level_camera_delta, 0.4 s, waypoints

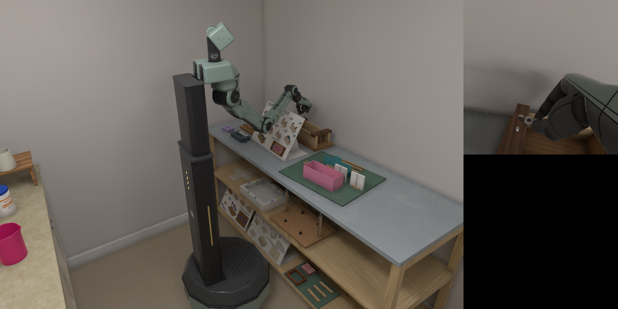R 451 889 2288, -7 93 35, 97 -2 25, 0, tips 20 49 148, 22 65 150, 8 54 75, -13 52 68. Base. Camera 1080, -2 47 88, 100 5 0

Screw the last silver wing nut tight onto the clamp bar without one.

R496527522501503499500t503514495i503485494m500500500r500500500 B500500500
